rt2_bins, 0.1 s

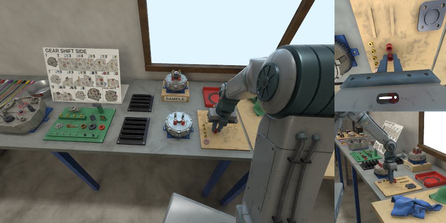R 489 111 38, 0 0 -100, 30 -95 0, 16. Base. Head 21 46. Camera -1 178 616, 65 24 -72, 35 -94 0

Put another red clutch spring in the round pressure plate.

0 128 128 141 128 128 128 255 128 128 128 128 128
